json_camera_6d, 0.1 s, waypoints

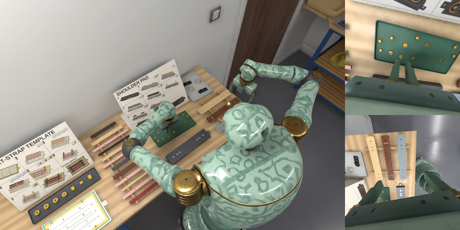R 368 -102 1292, 2 55 84, 74 55 -38, 110. L -22 87 1388, 3 55 83, 82 -49 30, 15. Base. Camera 1277, -3 -55 -84
{"right": {"position": [0.368, -0.102, 1.292], "rotation": [0.672, -0.627, 0.394, 0.741, 0.553, -0.381], "gripper": 0.110}, "left": {"position": [-0.022, 0.087, 1.388], "rotation": [-0.570, -0.677, 0.465, 0.821, -0.487, 0.297], "gripper": 0.015}, "base": [0.000, 0.000, 0.000]}

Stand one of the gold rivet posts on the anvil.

{"right": {"position": [0.368, -0.102, 1.291], "rotation": [0.672, -0.628, 0.393, 0.740, 0.553, -0.382], "gripper": 0.110}, "left": {"position": [-0.053, 0.107, 1.391], "rotation": [-0.570, -0.675, 0.468, 0.821, -0.485, 0.301], "gripper": 0.015}, "base": [0.000, 0.000, 0.000]}
